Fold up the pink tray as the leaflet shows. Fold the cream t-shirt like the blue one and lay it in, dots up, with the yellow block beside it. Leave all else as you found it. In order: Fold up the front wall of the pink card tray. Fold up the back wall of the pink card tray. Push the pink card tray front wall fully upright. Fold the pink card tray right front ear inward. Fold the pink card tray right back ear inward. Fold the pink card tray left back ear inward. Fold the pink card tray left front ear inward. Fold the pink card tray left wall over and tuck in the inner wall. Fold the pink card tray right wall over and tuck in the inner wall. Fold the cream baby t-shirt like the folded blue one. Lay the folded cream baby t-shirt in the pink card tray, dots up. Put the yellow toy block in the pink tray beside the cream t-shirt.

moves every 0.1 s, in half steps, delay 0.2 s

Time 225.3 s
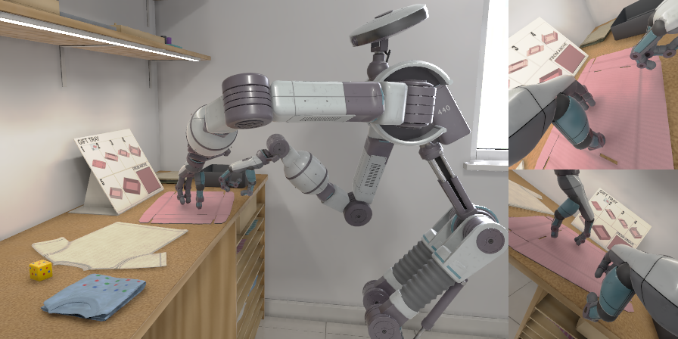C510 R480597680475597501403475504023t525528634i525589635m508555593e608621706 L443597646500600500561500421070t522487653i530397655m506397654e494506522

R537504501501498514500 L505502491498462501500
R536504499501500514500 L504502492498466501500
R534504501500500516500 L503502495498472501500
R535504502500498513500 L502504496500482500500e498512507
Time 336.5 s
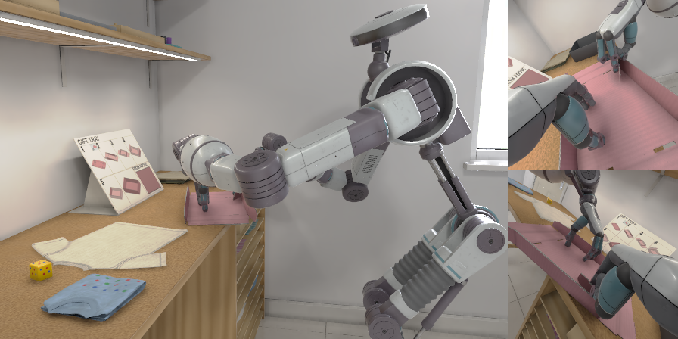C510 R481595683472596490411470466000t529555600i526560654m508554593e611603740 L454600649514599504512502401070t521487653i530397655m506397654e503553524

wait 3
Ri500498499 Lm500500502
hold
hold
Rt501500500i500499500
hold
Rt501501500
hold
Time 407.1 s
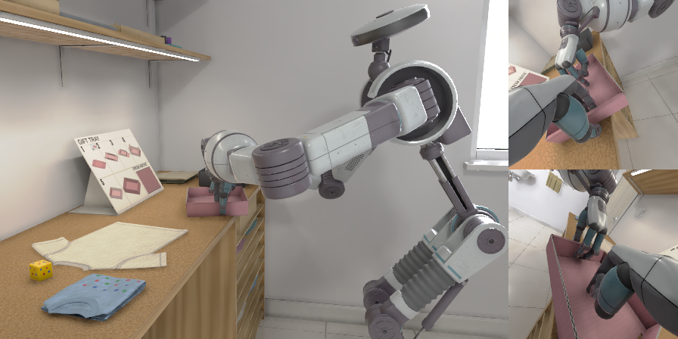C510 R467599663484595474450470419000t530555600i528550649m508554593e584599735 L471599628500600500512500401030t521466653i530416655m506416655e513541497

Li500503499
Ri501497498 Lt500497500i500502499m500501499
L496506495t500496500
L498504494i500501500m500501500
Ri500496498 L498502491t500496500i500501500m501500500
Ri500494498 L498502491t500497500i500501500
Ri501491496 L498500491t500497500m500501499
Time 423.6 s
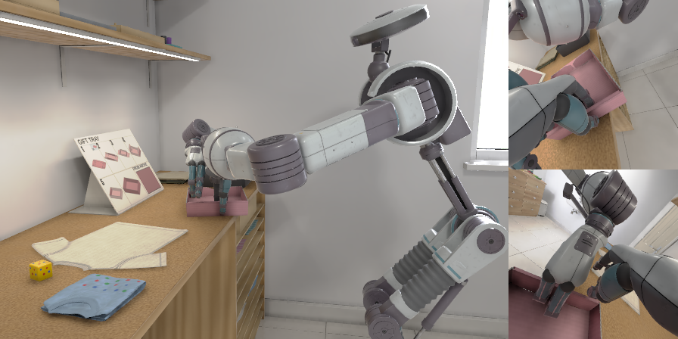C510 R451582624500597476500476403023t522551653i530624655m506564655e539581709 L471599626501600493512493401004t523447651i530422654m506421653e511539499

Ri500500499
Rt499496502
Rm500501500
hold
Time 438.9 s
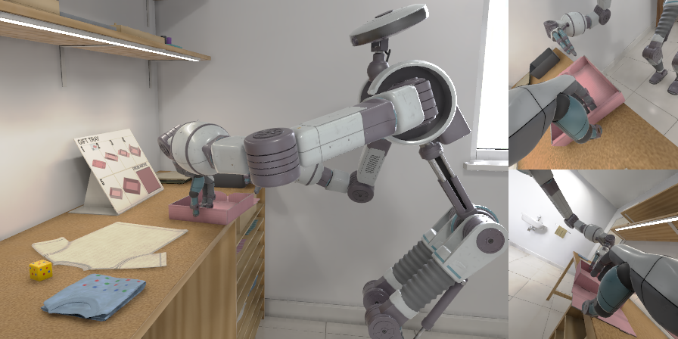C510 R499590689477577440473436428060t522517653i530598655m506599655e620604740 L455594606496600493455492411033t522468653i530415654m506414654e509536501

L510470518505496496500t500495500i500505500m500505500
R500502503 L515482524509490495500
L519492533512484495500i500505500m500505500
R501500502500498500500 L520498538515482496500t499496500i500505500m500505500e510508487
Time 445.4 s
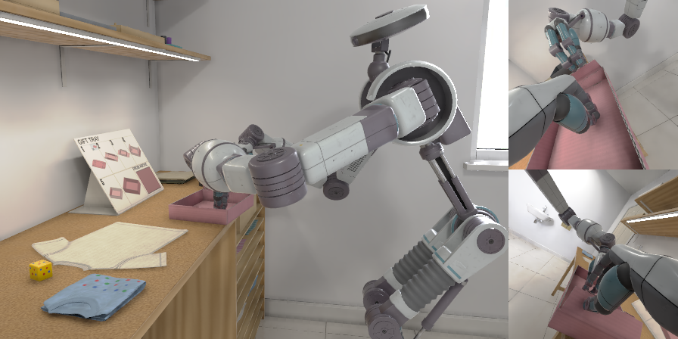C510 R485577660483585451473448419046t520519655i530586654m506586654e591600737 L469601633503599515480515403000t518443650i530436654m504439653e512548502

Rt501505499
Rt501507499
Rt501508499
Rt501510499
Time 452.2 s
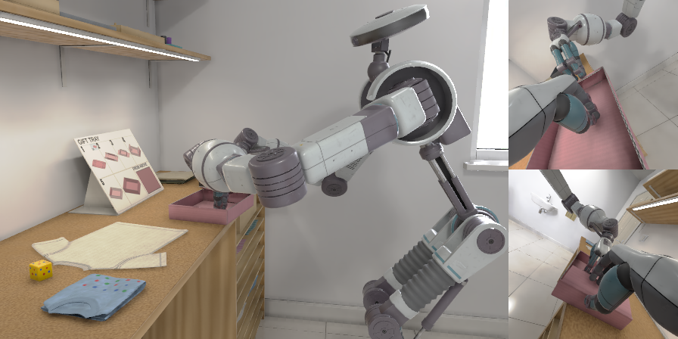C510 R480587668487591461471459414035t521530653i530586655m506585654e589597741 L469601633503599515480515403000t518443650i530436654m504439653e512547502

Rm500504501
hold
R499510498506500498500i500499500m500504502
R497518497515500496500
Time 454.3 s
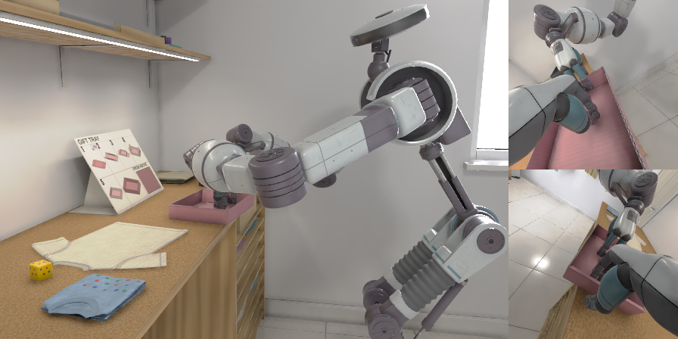C510 R480597670500600500468500405036t521530653i530587655m506587655e576588743 L469601633503599515480515403000t518443650i530436654m504439653e512548502

Rt500503500m500499500
Rt500503500m500499500
Rt500503501
Rt500503501
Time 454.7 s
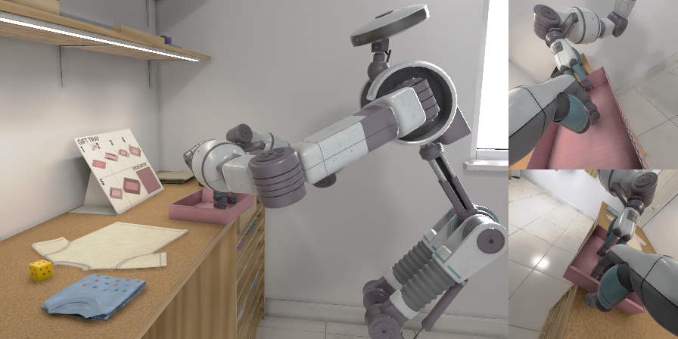C510 R480597670500600500468500405032t522535653i530587655m506587655e576588743 L469601633503599515480515403000t518443650i530436654m504439653e512548502

Rt500503500
Rt500505500
Rt500506500
Rt500505500
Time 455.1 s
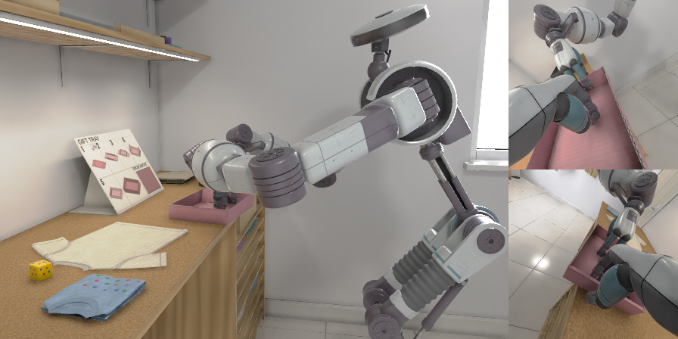C510 R480597670500600500468500405029t522538654i530587655m506587655e576588743 L469601633503599515480515403000t518443650i530436654m504439653e512548502

Rt500505500
Rt500506498i500494499m500497499
Rt501516494i500486497m500493498
Rt503526488i500479494m500489497
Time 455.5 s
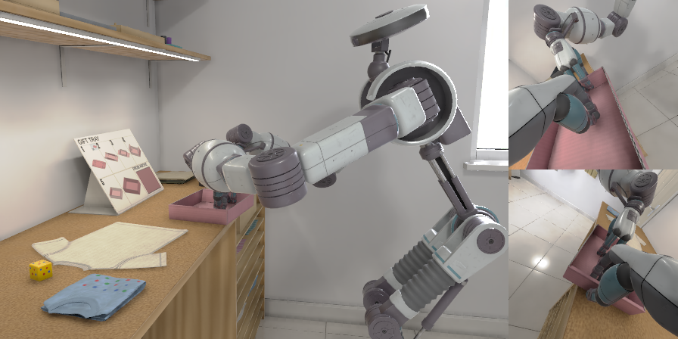C510 R480597670500600500468500405022t522545654i530587655m506587655e576588743 L469601633503599515480515403000t518443650i530436654m504439653e512548502

R500502503t504529486i500477492m500488496
Rt504529487i500477493
hold
hold
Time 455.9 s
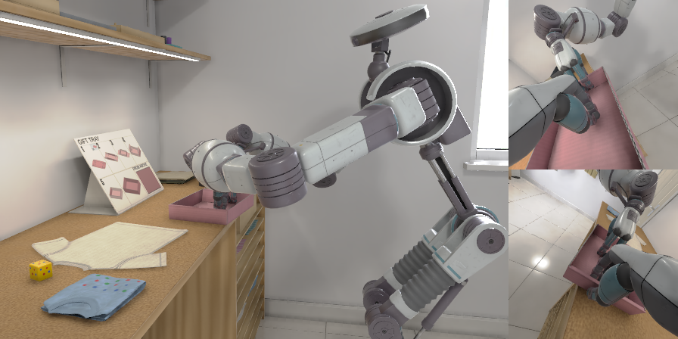C510 R480597670500600500468500405016t522548652i530584654m506585654e576588743 L469601633503599515480515403000t518443650i530436654m504439653e512547502

hold
hold
hold
hold
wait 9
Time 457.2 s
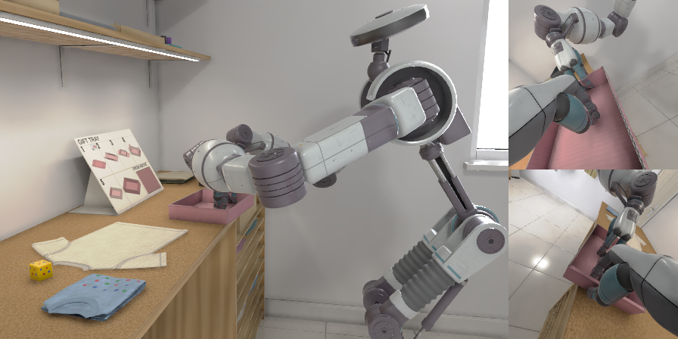C510 R480597670500600500468500405015t522548652i530583654m506584654e577588743 L469601633503599515480515403000t518443650i530436654m504439653e512547502

hold
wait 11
R501496504496500501500
R501494507493500504500
R501494507490500503500
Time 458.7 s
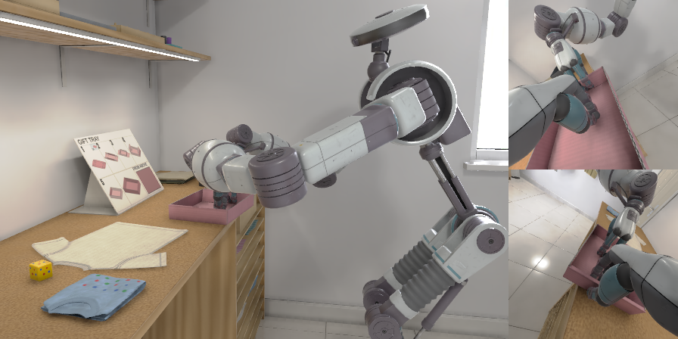C510 R480597670500600500468500405015t522548652i530583654m506584654e577588744 L469601633503599515480515403000t518443650i530436654m504439653e512547502

R501492507490500503500
Rt503526488i499478493m501489497
hold
hold
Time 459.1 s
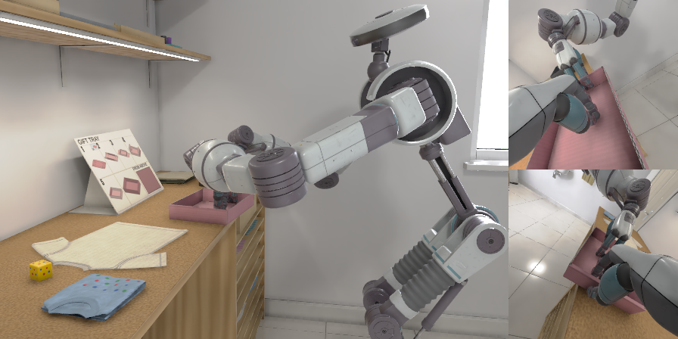C510 R481597671498600493468493406012t522551651i531583654m506583654e580590744 L469601633503599515480515403000t518443650i530436654m504439653e512547502

hold
hold
Rt503525489i499480493
R498494501
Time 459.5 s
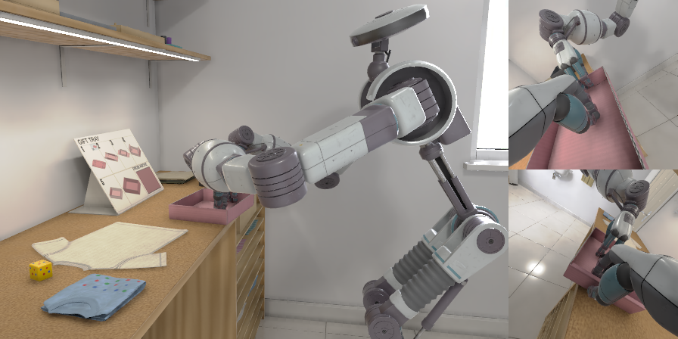C510 R481597671498600493468493406008t523551651i530580654m507580653e580590744 L469601633503599515480515403000t518443650i530437654m504439653e512547502

hold
hold
Rt503524489i499482493m500493497
hold
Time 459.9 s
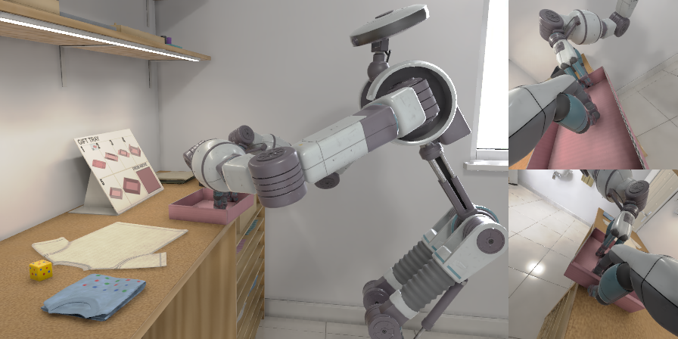C510 R481597671498600493468493406003t522553651i530577653m507578653e580589744 L469601633503599515480515403000t518443650i530437654m504439653e512547502

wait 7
R497502497506500498500 L500502500
R498506494512500495500t503523490i500482494 L495486504t507475488i498521490
R496510493516500494500t503522491i500483494m500494498 L485470510502502499500t507476489i499520491m502507496e488484510
R499512493515500496500t503521491 L475462513503502500500t506478490i498518491
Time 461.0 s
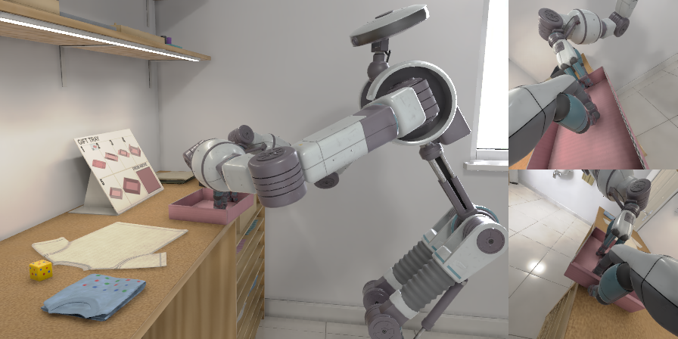C510 R480597671499600497468497405003t522554651i530577653m506578653e578589744 L469600633503599514480515403000t518443650i531437654m504439653e511547503

R500506497510500497500i499484494 L462462520504504499500t506480492i498517493m502506497
Rt502521491m500495498 L453468525506504498500i500518492m502507496
L446472529509504498500t506481492
L443476531507504499500t505486494i498514494m501505497
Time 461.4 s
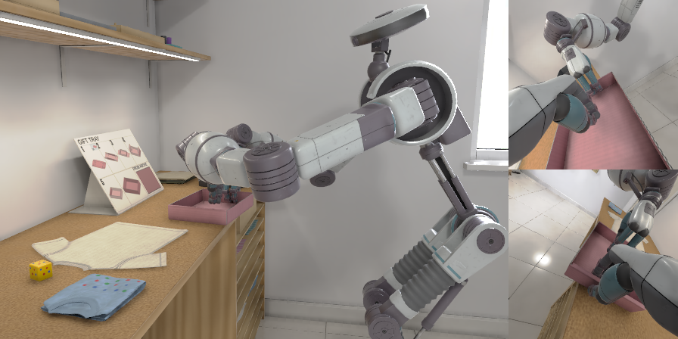C510 R480597670501600504468504405004t522553651i529577653m506578653e575587744 L463593637504598517478518404000t519442650i531436655m505438654e508545506

L448478535507504499500t505488495i502513495m501504498e475496549
Rt503520492i500485495 L459480539507504499500t505493496i503510496m501503498
L476482546t503498498i501506497m500501499
L495488553t502503500i500502499m499499500
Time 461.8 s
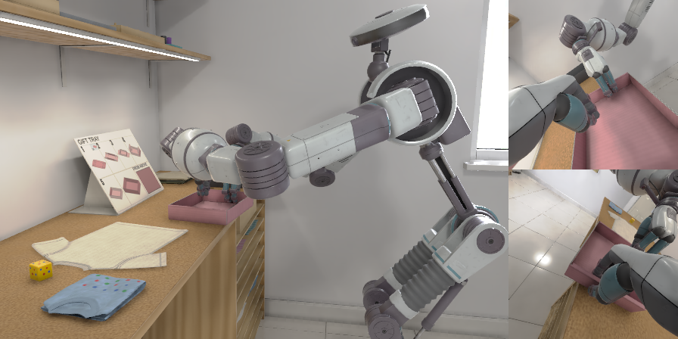C510 R480598670501600504468504405004t522553651i529577653m506577652e575587743 L451587645507597523475524406000t519443650i531436655m505437654e502545518

L510492562t501505501i500500501m499498501
L519494564t501505501i500500501e485496538
L522494568e486496540
L522496565e488496539
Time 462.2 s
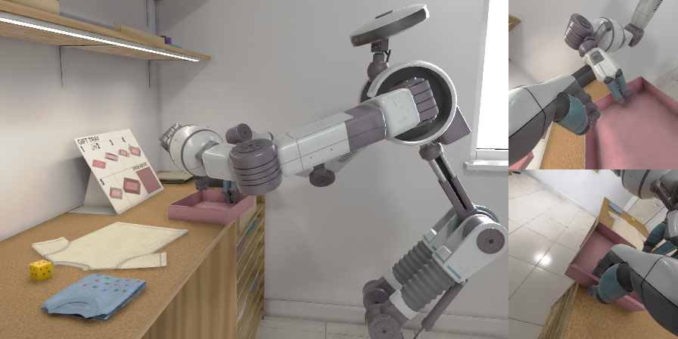C510 R480597670501600504468504405004t522553651i529577653m506578652e575587744 L452585655507597524475525406000t519446650i531435655m504436654e500545525

L522502562e489500540
L520504559t502496499i500503498m501502499e490502539
L516504551t503485494i500510495m501506497e492502535
L514504543t504475489i499516492m501509495
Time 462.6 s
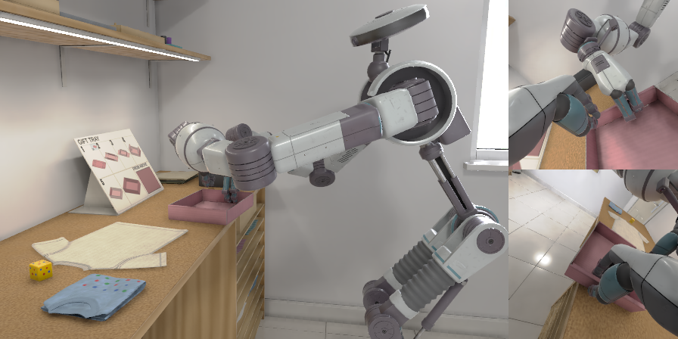C510 R480597670501600504468504405004t522553651i529577653m506578652e575587743 L456585669507597523475524406000t519449651i531435655m504435655e497544534

L506504523t503482493i499512495m501506497
Lt502492497i498505498m501503499
L499500498t501502501i497498501m501500500
Lt500507502i498496502m500499501
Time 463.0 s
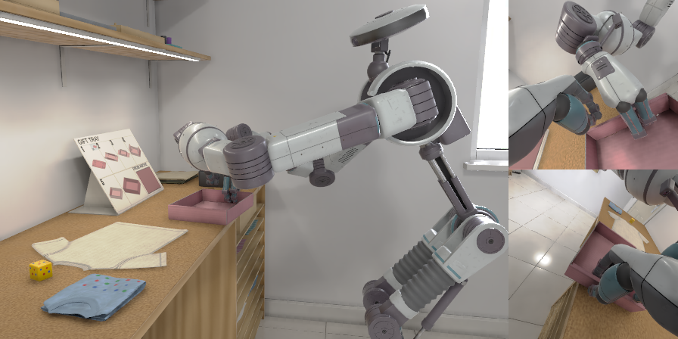C510 R480597670501600504468504405004t522553651i529577653m506578652e575587743 L458585676506597523475524406000t519442649i534440653m504437653e495545540

L499502498t500507502
L498510494i500498501m500499501
L497516490t500504501m500499500
L496518493
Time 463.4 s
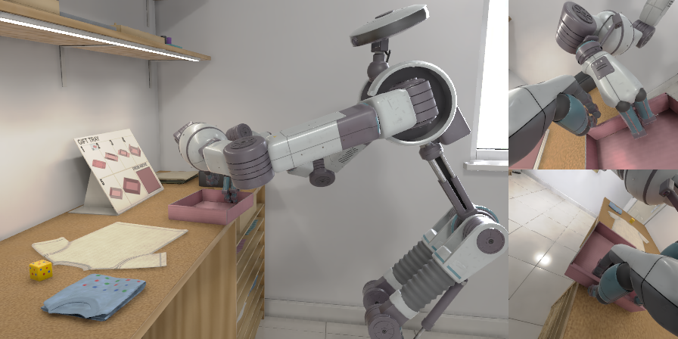C510 R480597670501600504468504405004t522553651i529577653m506578652e575587744 L458586675506597524475524406000t519448650i532435656m505436655e495545540

L497518497t501490497i499507497m501504498
L500518500t503479492i498515493m501507496
L500516500t504475490i498517492m501509496
L500518500t503484493i498511495m501506497
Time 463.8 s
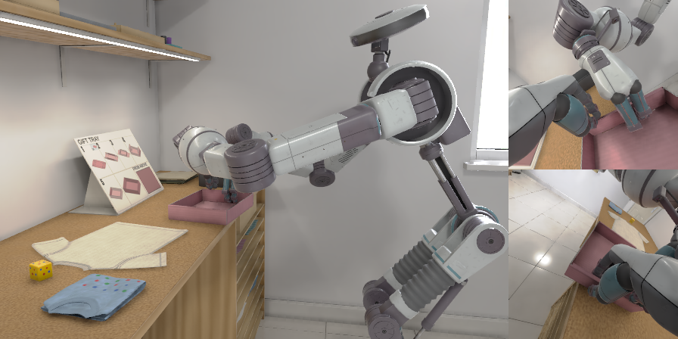C510 R480597670501600504468504405004t522553651i529577653m506578652e575587744 L458589674506597524475525406000t519447650i532437655m505436654e496547539

R498508501 L499522498t502493497i497504498m500503499
Lt501500500i496500501m501502500
Lt502500501i497500500m500501500
Lt503498501i498502499m501502501
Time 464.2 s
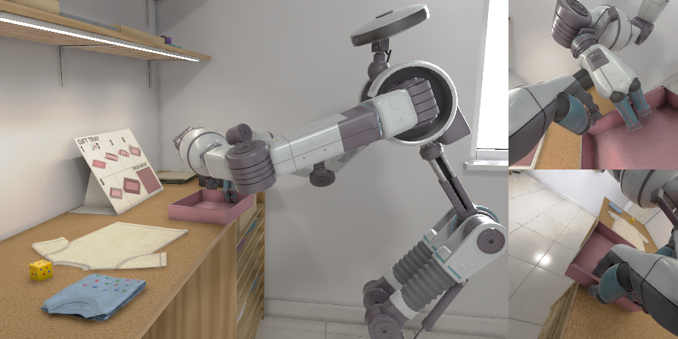C510 R480598670501600504468504405004t522553651i529577653m506578653e575587743 L458589674506597525475525407000t519443649i533439653m505436653e496548539

Lt503496500i499503498m501502500
Lt504495499i499505498m501503500
Lt504495499
Rt502516493i500486495m500496499 Lt504494498i498507497m501504499
Rt502512495i500488496m500497499 Lt503498500i499504498m500503500
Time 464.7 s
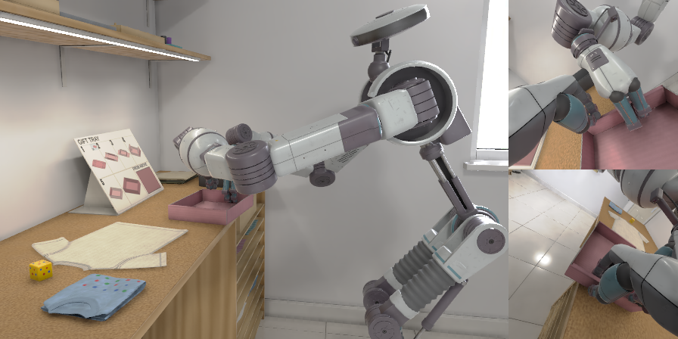C510 R480598670501600504468504405004t522553651i529577653m506578653e575587743 L458589674505597525475525406000t518443650i531437654m505436653e497548539

Rt502510496i500490497m500498500 Lt502505502i499500500m500500501
Rt501508497i500491497 Lt502505501i500499500m499500501
Rt501508498i500492498m500499500 Lt502505501
Rt501507498 Lt502505501i501500500
Ri500493498 Lt501505501i501499501m500499502
Ri500492498 L497522500
L497524500m499498502
L499526498m499498502
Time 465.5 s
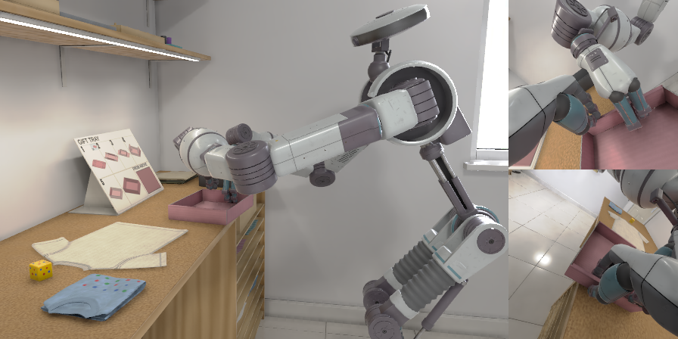C510 R480598670501600504468504405005t521552652i529577654m506578653e575587743 L458589674505597525475525407000t519445650i532436655m505436653e497548539

R498508501 L497528497
L496530498
Li500503499m500499502
Lm500500503
Lt501498500i499505499
Lt501497500m500501502
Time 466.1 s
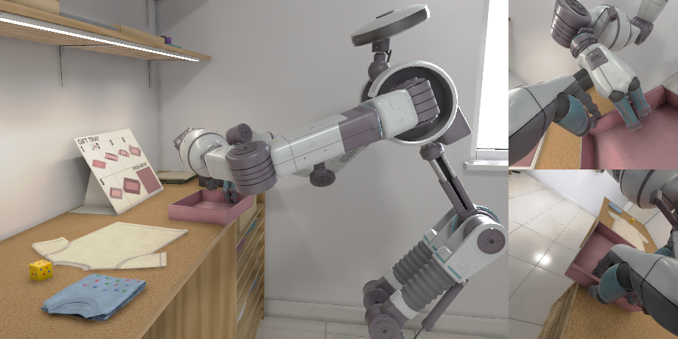C510 R480597670501600504468504406005t521552652i529577654m506578653e575587743 L458590674505597525475526407000t519448651i532435655m505436652e497549539

hold
Li498504499
Lt502495499i498503498m501500501
Lt502496500i499505498m501501502
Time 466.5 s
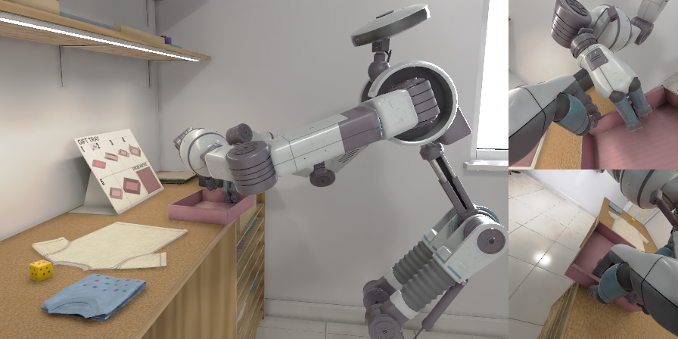C510 R480597670501600504468504406005t521552652i529577654m506578653e575587743 L458589675505597525475526407000t519448651i532437655m505437652e497549539

L497530497i499503498
Lt503493499i499503498m500502501
Lt503492498i499503498
Li499504498
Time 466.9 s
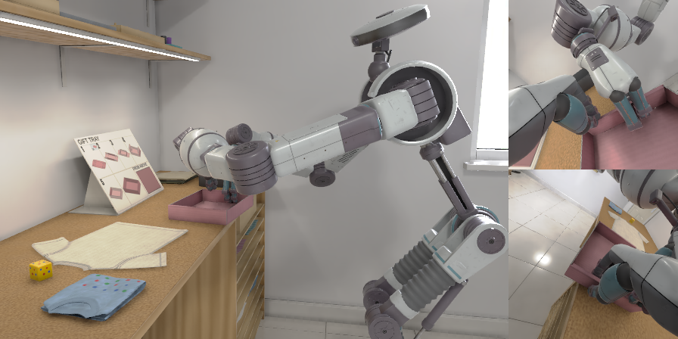C510 R480598670501600504468504405005t521552652i529577654m506578653e575587743 L458589675505597525475526407000t519448652i530438655m505437653e497548539

Rt502507498i500493498
R499506498t501503499i500496499m500499500 Lt503491498i500504498
R499500496t500499500i500500501m500501500 Lt504491497i500505497
R498500494i500501500 Li500505497
R497500497 Lt503493498i499503498
R497502500t501501499i500501499m500502500 Lt504489497i499506497m501503500
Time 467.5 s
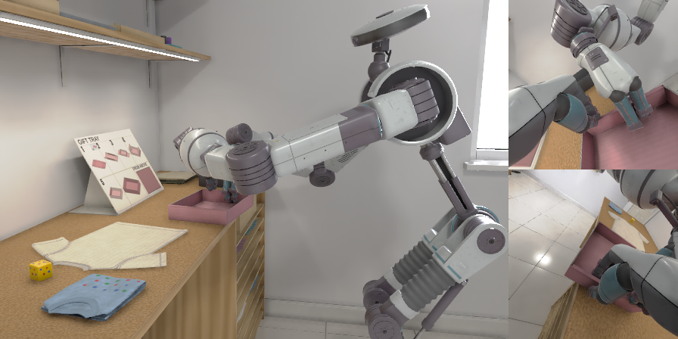C510 R480597669501600504468504406008t521550652i529578655m506579653e575587743 L458589675505597525475526407000t519448652i530438655m505437652e497548539

Rt501500499i500502500m500502500 Lt504487496i499507496
Rt501495499i500506500m500506500 Li500507497
Rt500486501i500508501m500507501 Lt504489496i500506497
Rt500483501i500506501 Lt504488496i500506497
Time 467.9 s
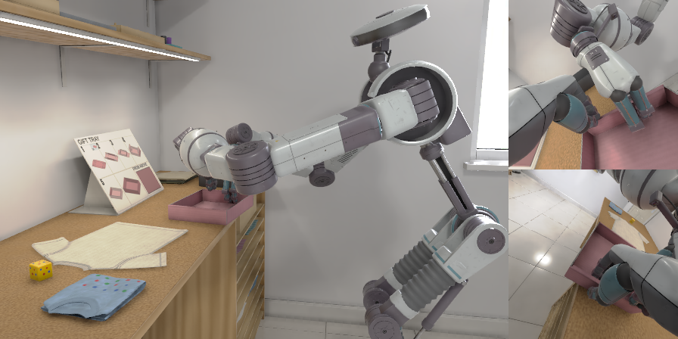C510 R481597669501600504468504405013t521548652i529580654m506582653e574587743 L458589675505597525475526407000t519448652i530438654m506437652e497548539

Rt500488501m500502501 Lt504487495i499507496
Rt500495500i501499500 Lt504484494i499509495m500505499
Rm500498500 Lt504483494i499510495
Ri500497500m500498500 Lt505481493i499512494m500506499
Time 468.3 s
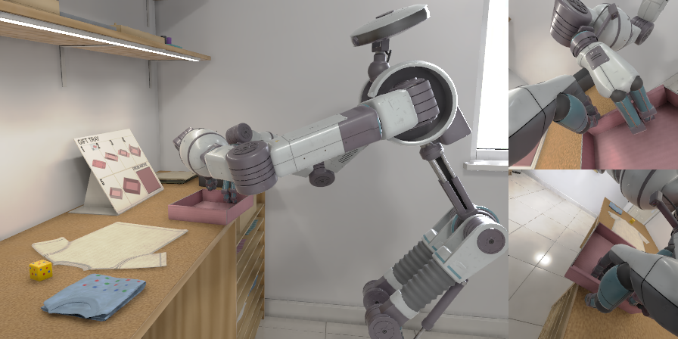C510 R481597669501600504468504405033t521533653i529586655m506587654e574587743 L458589675505597525475526407000t519448652i530438654m506437652e497548539

Rt500500501i500498500m500497500 L497528497t505480492i499514493m501507498
L499512496t505480492i499515493e499494498
L498492494t505480492e496484495
L499474486497498497500t504490495i498507496m500500499e497480487
